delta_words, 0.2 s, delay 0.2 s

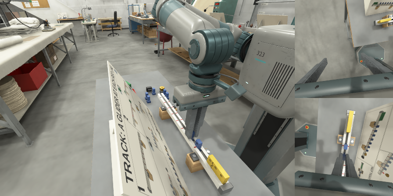R 129 335 305, 0 100 0, -96 0 -28, 11. L 355 177 -30, 0 100 0, -23 0 97, 128. Base. Camera 416, -2 55 83, 100 3 0

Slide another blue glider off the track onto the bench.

R left 18 away 60 close 11 L right 0 tipaway 0 B500500500
